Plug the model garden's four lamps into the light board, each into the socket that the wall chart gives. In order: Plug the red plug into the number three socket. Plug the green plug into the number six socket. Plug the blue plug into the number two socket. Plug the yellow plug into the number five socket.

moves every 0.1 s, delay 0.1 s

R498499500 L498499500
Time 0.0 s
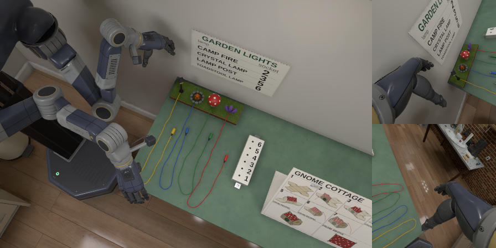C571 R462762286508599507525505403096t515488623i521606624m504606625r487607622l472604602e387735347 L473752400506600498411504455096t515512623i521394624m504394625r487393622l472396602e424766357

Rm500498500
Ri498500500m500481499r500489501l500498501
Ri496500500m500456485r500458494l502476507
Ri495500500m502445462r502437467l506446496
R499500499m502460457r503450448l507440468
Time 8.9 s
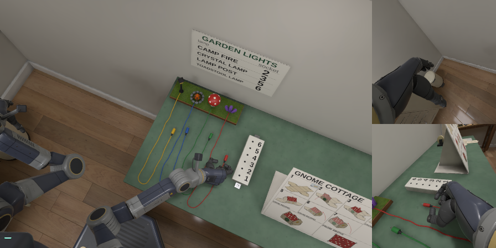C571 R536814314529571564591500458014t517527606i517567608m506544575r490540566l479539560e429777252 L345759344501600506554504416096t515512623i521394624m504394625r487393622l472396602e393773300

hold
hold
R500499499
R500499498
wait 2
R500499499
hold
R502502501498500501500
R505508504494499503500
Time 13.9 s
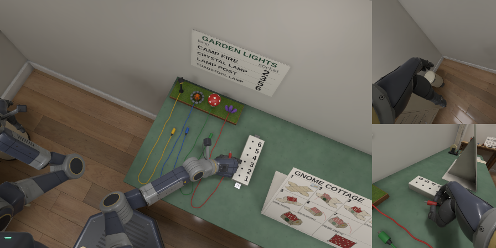C571 R546815319523586545596487476002t518533607i519556608m506545564r490542557l478541551e440772264 L345759344501600506554504416096t515512623i521394624m504394625r487393622l472396602e393773300

R503483499497492494500
R504478498495487490500
R506477498493482486500
R507477498492479484500
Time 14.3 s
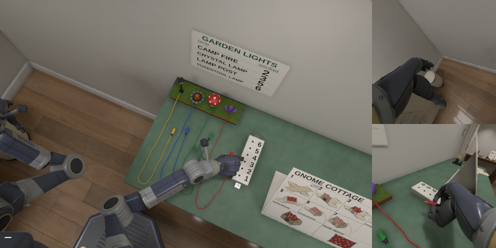C571 R548808319526586543596475491002t518533607i519556608m506545564r490542557l478541551e440775261 L345759344501600506554504416096t515512623i521394624m504394625r487393622l472396602e393773300

R507480498491478482500i501495498
R506483499491478481500t500506497i501494497m500500499
R506487499490478481500t500505498i501495498r500501499
R506490499490478481500t500506497i501494497
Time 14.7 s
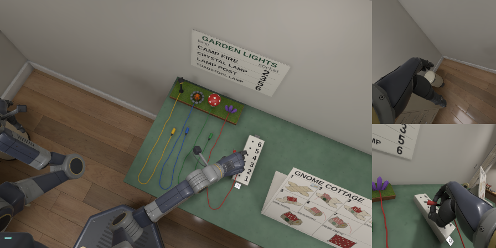C571 R551799319536584541583451527002t518534607i519556608m506545563r490542557l478541551e447785248 L345759343501600506554504416096t515512623i521394624m504394625r487393622l472396602e393773300

R505492498490479480500i501493496
R505494498489480479500t501508496i502492496
R505495498488481479500i502491495
R505497499487482479500t501510495
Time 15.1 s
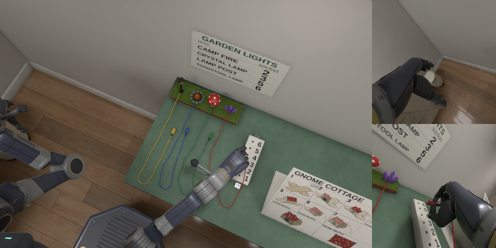C571 R554796318548578539552438559002t518534607i519556608m506545563r490543556l478542551e458792235 L345759343502600506554504416096t515512623i521394624m504394625r487393622l472396602e393773300

R505498499486482479500
R505500499485483479500
R505501499485485478500
R506502499484486478500
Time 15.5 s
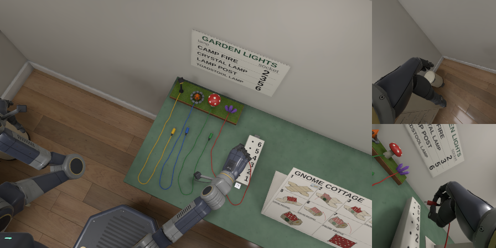C571 R557796318562570537515444582002t518534607i519556608m506545563r490543556l478542551e465793229 L345759343501600506554504416096t515512623i521394624m504394625r487393622l472396602e393773300

R506505498482487478500
R506507498481489478500t501508496i501492496
R506509498481490479500t501509495i501491495
R506512498482492482500t500506497i500494497
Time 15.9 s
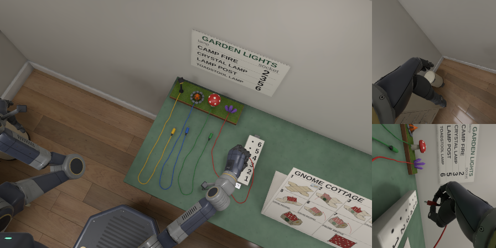C571 R560798317576556532484469594002t518534607i519556608m506545563r490543556l478542551e470792228 L345759343501600506554504416096t515512623i521394624m504394625r487393622l472396602e393773300

R506513498485494485500t500504498i500496498
R505513498491497491500
R504511497
R502507498
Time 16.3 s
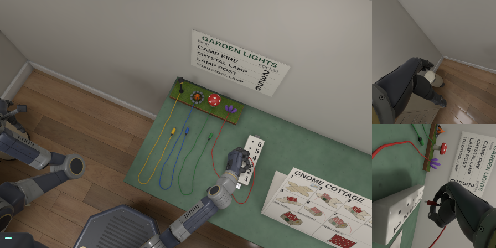C571 R563804317584547528473491596002t518534607i519556608m506545563r490543556l478542551e472792229 L345759343501600506554504416096t515512623i521394624m504394625r487393622l472396602e393773300

R501502498500500500500
hold
hold
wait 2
R499506500
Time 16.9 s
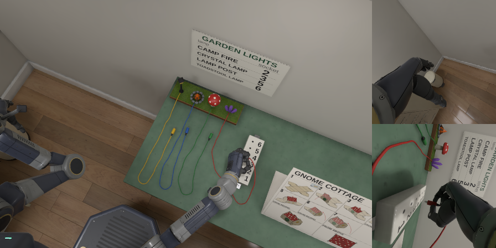C571 R564805316583547528473491596002t518534607i519556608m506545563r490543556l478542551e472792228 L345759343501600506554504416096t515512623i521394624m504394625r487393622l472396602e393773300

R498513500
R499513499
R499510499
R499508499
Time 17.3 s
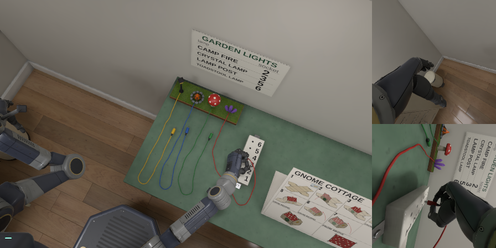C571 R564809317583548528473491596002t518534607i519556608m506545563r490543556l478542551e471792228 L345759343501600506554504416096t515512623i521394624m504394625r487393622l472396602e393773300

R499507499
R500504499
Ri501494497m500500501
Rt500505497
